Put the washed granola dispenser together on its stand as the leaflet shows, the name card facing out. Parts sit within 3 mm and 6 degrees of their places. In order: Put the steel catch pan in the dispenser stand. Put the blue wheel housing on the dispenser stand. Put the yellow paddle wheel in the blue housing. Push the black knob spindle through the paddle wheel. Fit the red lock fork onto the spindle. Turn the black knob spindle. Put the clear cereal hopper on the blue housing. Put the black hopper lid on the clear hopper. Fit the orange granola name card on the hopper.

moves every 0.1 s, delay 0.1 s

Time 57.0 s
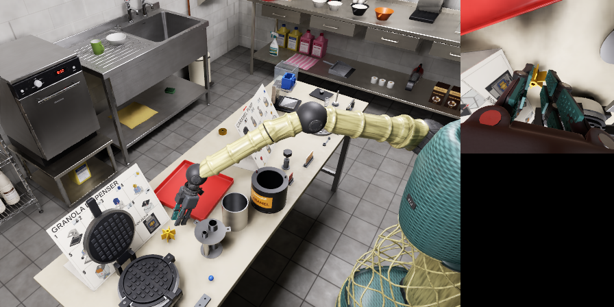C540 R447784489463591479550500413024e574677517

R498506499
R497512498
R497517498
R498521499
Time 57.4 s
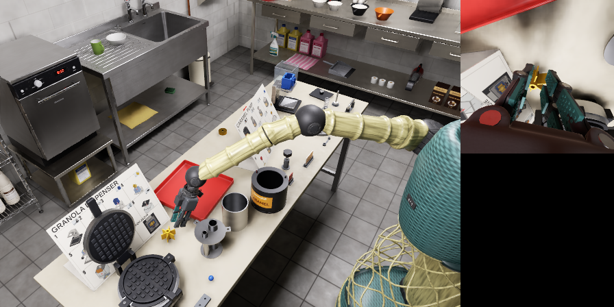C540 R446788488463591479550500413024e573680516

R499523499
R500520499
R501516500
R501510500500500500500
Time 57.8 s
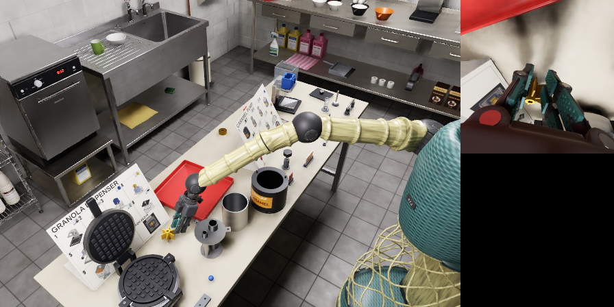C540 R445797488463591479550500413024e571688516

R500506500
hold
hold
R500499500500500500476
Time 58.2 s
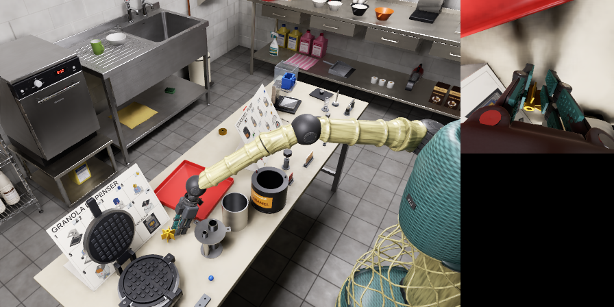C540 R445800488463591479550500413024e571690516

hold
R501500500
hold
hold
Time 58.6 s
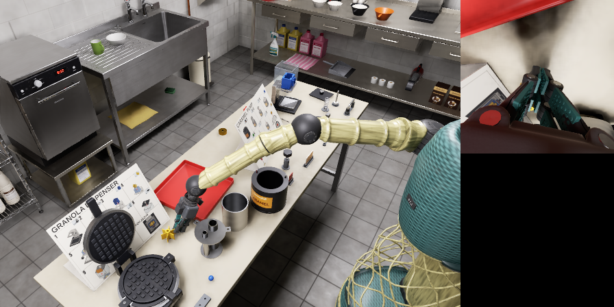C540 R445799488463591479550500413002e571690516

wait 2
R500497500
R500493500
R500486499e501491503
R500479499
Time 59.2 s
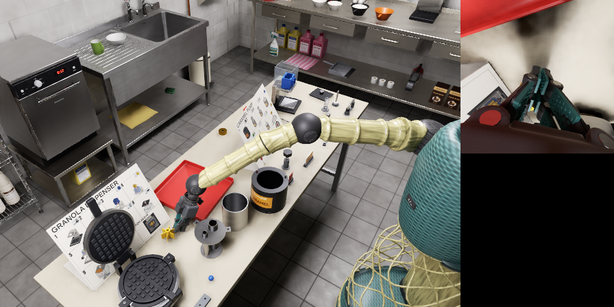C540 R445798488463591479550500413002e571689516

R500470500501496502500
R501463500503492504500
R502456501504487506500
R503452501506482508500
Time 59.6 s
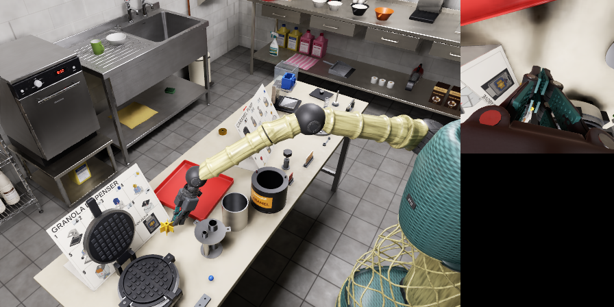C540 R445784488461590478557505418002e573680518

R505452501508477511500
R506455501510475513500
R507457502511474514500
R508460502511474513500e514471530
